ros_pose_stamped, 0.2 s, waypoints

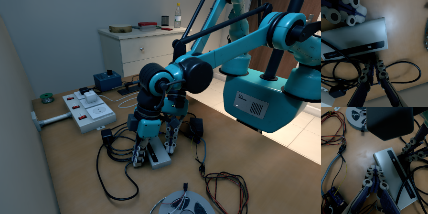R 714 33 22, 43 37 -83, 65 -76 0, 0. L 826 10 23, 23 -6 -97, 27 96 0, 5. Camera 989 329 429, -52 -67 -53, -79 61 1
right_pose: {position: {x: 0.7136, y: 0.0333, z: 0.0220}, orientation: {x: -0.896, y: -0.332, z: -0.275, w: 0.103}}
right_gripper: {position: 0.0000}
left_pose: {position: {x: 0.8258, y: 0.0102, z: 0.0231}, orientation: {x: 0.138, y: 0.983, z: -0.014, w: 0.120}}
left_gripper: {position: 0.0052}

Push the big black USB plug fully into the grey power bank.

right_pose: {position: {x: 0.7143, y: 0.0324, z: 0.0210}, orientation: {x: -0.897, y: -0.331, z: -0.275, w: 0.101}}
left_pose: {position: {x: 0.8256, y: 0.0109, z: 0.0233}, orientation: {x: 0.138, y: 0.983, z: -0.014, w: 0.120}}
left_gripper: {position: 0.0194}
